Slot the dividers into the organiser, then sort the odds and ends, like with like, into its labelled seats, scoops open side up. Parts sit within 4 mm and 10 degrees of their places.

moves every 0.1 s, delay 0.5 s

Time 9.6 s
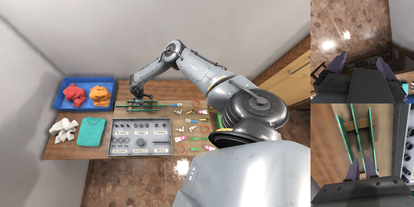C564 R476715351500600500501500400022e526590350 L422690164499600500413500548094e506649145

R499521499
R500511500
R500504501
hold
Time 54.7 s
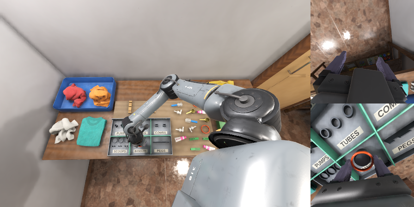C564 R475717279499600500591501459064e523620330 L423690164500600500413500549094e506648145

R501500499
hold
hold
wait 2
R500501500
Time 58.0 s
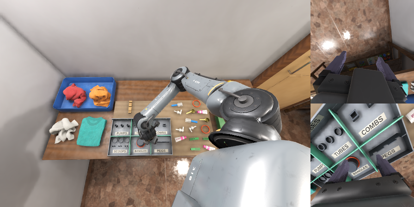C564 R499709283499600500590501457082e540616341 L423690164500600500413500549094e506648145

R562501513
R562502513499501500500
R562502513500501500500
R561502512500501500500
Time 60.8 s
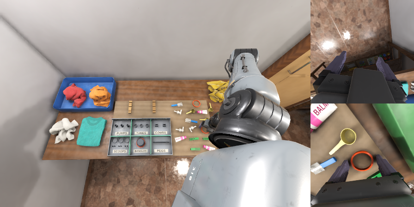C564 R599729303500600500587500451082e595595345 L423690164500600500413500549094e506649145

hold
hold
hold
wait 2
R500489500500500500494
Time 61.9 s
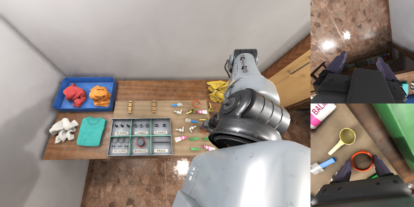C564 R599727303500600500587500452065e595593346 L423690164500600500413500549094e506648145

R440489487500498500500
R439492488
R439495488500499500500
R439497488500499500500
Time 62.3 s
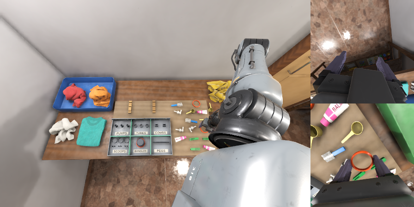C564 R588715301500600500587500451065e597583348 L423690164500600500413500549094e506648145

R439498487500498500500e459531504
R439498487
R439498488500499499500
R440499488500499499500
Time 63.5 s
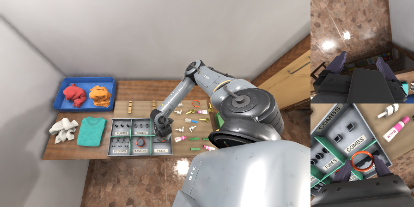C564 R506710285500600500590500457065e546615343 L423690164499600500413500549094e506649145

R477512496
R490514498
R499510500
hold
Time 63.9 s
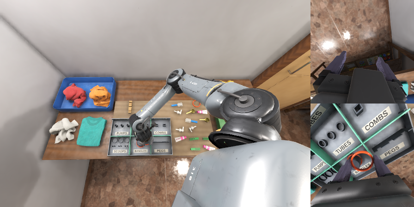C564 R482712279500600500591499458065e526618334 L423690164499600500413500549094e506648145

hold
R500500500
hold
R500500500500499500500
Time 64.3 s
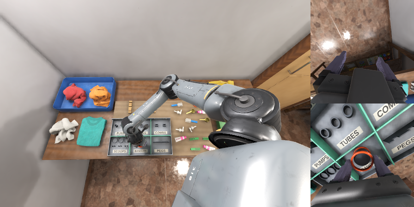C564 R475717278500600500591500459065e522620329 L423690164500600500413500549094e506648145

R500500500
R500504500
R500509500
R500511500
R500510500
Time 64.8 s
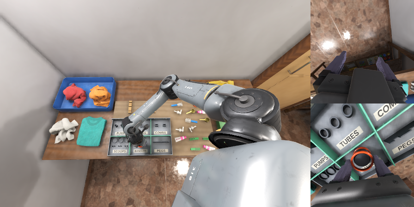C564 R475717278500600500591500459065e522620329 L423690164500600500413500549094e506648145

R500510500
R500510500
R500509500
R500506500500500500510
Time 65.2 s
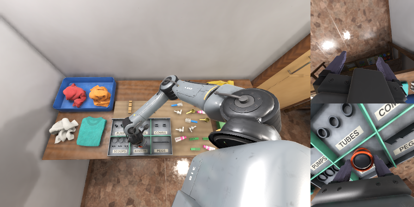C564 R475720278500600500591500459065e522621328 L423690164500600500413500549094e506648145

R500503500
R500501500
hold
hold
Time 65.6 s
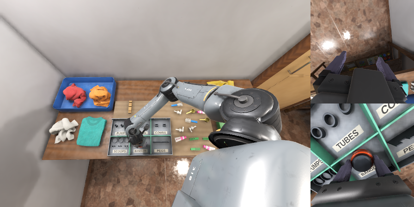C564 R475724278500600500591500459065e523623327 L423690164500600500413500549094e506648145

hold
hold
hold
R500489500
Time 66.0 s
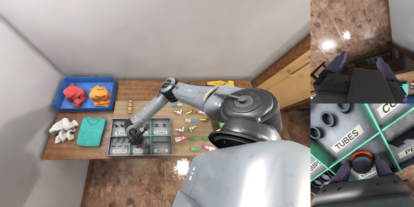C564 R475725278500600500591500459075e523623327 L423690164500600500413500549094e506648145

R501478501
R508469504500502500500e504487515
R519465508500505500494
R536472514500509500500
R551482519500513499500
R559490521500515499500
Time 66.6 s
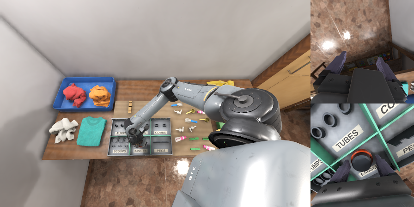C564 R476720278500600500591500459075e523622329 L423690164500600500413500549094e506648145

R559494522500516500494
R558497522500517500500
R559499522500517499494
R559500522500517499500
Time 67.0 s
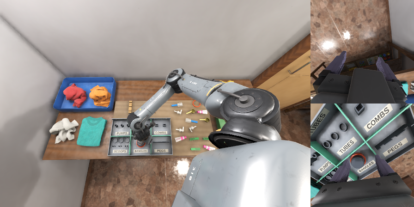C564 R490708284500600500585500447069e535616339 L423690164500600500413500549094e506649145

R558500522500517500494
R559501522500517500500
R558502522500517500494
R557502522500517501500
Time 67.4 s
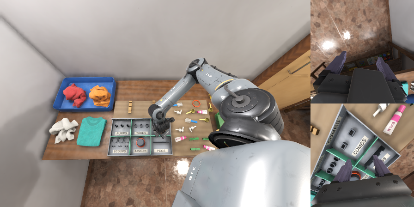C564 R516706294500600500569500428057e561608348 L423690164500600500413500549094e506649145

R558503522500516501494
R558504523500517500500
R557506522500517500494
R555508521500517501500
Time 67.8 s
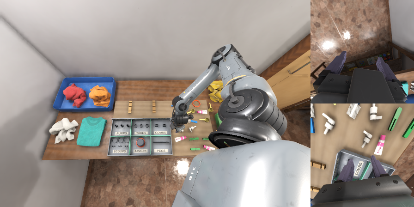C564 R542707304501600500547500412045e585592350 L423690164500600500413500549094e506649145

R552510520500516501494
R544515517500514500500
R533519513500512500497
R517520506500507500500
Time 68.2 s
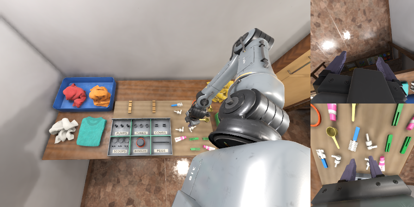C564 R568709314501600500523500403033e597576349 L423690164500600500413500549094e506648145

R507517502500503500500
R500510501
R500503500
hold
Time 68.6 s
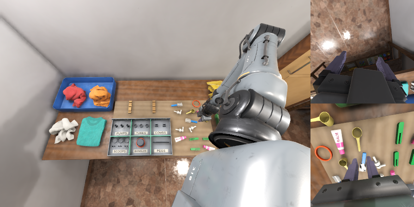C564 R588715321500600500502500400024e599574348 L423690164500600500413500548094e506648145

R500500500
hold
hold
hold
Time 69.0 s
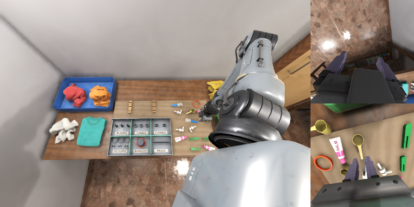C564 R590720322500600500499500400024e599579348 L423690164500600500413500549094e506648145

R499500501
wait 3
R499505500
R498510500
R498511499500501500500
R500510499
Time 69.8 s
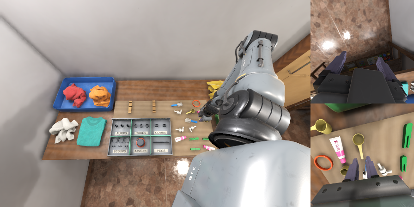C564 R589720322500600500499500400024e598579348 L423690164500600500413500549094e506648145

R501508500
R500506500
R500504500
hold
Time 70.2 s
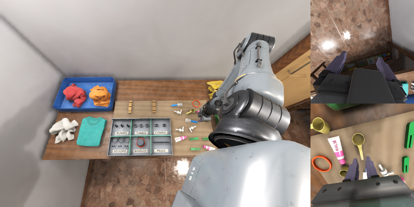C564 R589723322500600500498500400024e598582348 L423690164500600500413500549094e506648145

hold
R500500500500500500476
hold
hold
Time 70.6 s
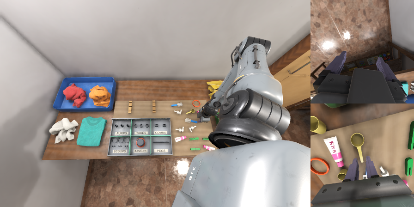C564 R589726322500600500498500400024e597585347 L423690164500600500413500549094e506648145

hold
hold
hold
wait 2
R500489500
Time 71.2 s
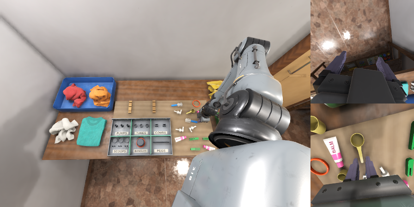C564 R589726322500600500498500400009e597585347 L423690164500600500413500549094e506648145

R499476499
R493466498500498500500
R483462494500495500500
R465467487500491500500
R449477481500486500500
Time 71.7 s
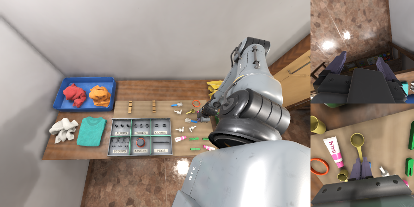C564 R589724322500600500498500400007e597583348 L423690164500600500413500549094e506648145

R442486477500482500500
R440491476500480500500
R440494477500480500500
R439496477500479500500e468540507
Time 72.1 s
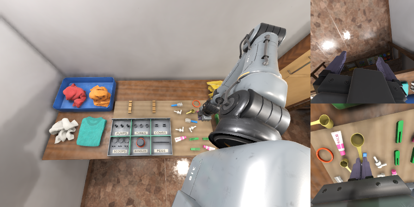C564 R581709319500600500506500400007e599571348 L423690164500600500413500549094e506648145

R440498477500479500500
R440498478500479500500
R441499476500479499500
R441500476500479499500
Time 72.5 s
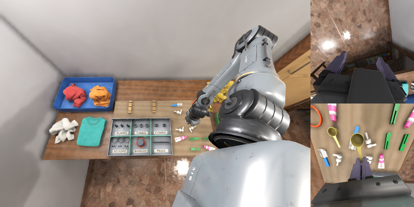C564 R555704308500600500534501406007e594581350 L423690164500600500413500549094e506648145

R440500477500479499500
R441500477500479500500
R441501477500479500500e435520481
R441502476500479500500e432509480
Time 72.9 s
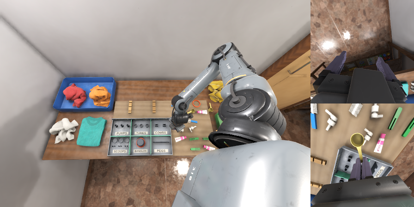C564 R528703298499600500563500422007e573600351 L423690164500600500413500549094e506648145

R440502476500480500500e433500478
R440503476500479500500e434492475
R441505477500479500500e440491471
R441506478500480501500e449495467
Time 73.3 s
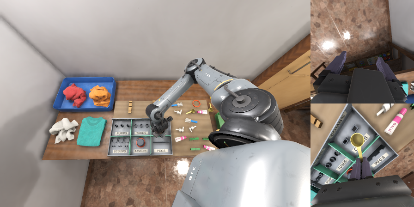C564 R501704288500600499584500446007e545613344 L423690164500600500413500549094e506649145

R443510477500481501500
R447515478500484501500
R461523484500490501500
R477529492500494500500
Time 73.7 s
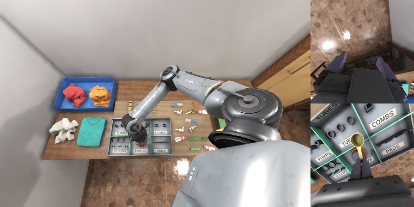C564 R474705277500600500597500476007e516611333 L423690164500600500413500549094e506648145

R491528498
R499522500
R501512501
hold
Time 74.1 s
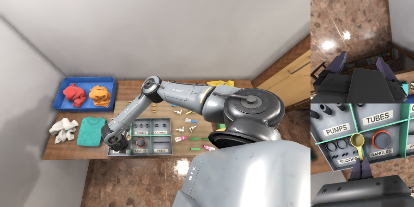C564 R452712268500600500600500499007e499612316 L423690164499600500413500549094e506648145

hold
hold
hold
hold
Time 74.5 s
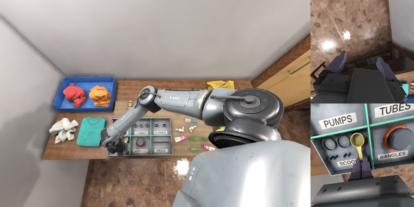C564 R450721267500600499600500502007e498615310 L423690164500600500413500549094e506648145

hold
R501500499
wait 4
R500501500500499500500
R500504500
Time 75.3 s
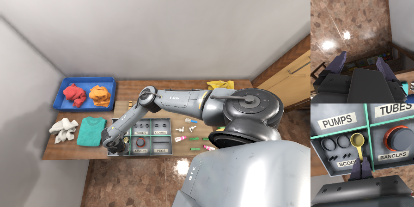C564 R450721267500600500600500501007e498615310 L423690164500600500413500549094e506648145

R500507500
R500508500
R500506500
hold
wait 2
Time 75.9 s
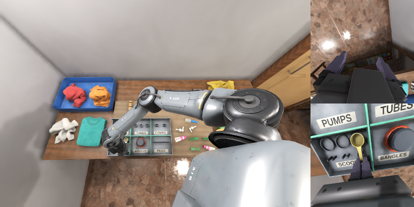C564 R450723267500600500600500502007e498616309 L423690164500600500413500549094e506648145

hold
R500500500500500500512
hold
hold
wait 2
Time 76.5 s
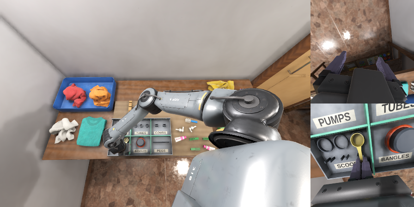C564 R450725267500600500600500502007e498617309 L423690164500600500413500549094e506648145

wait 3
R500490500
R502479502
R512473509500502500500
R525473516500504500540
R538478525500506500540
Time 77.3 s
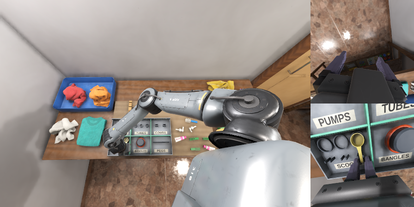C564 R450725267500600500600500502019e498617309 L423690164500600500413500549094e506648145

R547486531500509499540
R552492534500511499540
R553495534500511500540
R553497533500511500538
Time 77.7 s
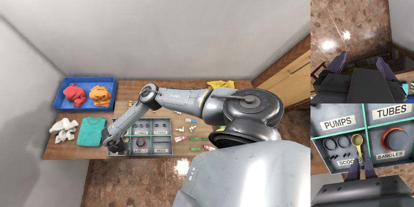C564 R454715270500600500600500500019e503613319 L423690164499600500413500549094e506648145

R553498534500512499500
R552499534500512499500
R552499534500512500500
R552500534500512500500
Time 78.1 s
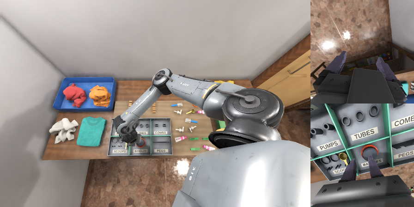C564 R474709283500600500599500486052e522611337 L423690164500600500413500549094e506649145

R552501534500511500500
R552501534500511500500
R553501534499512500500
R552501533499512500500
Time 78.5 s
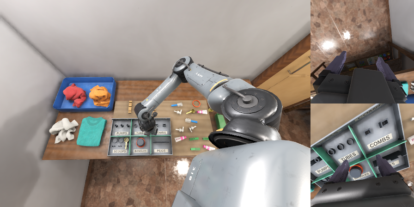C564 R497708298500600500595500468082e547605349 L423690164500600500413500549094e506649145

R552501534500511500500
R551502534500511500500
R551503534500512500500
R552503534500512500500
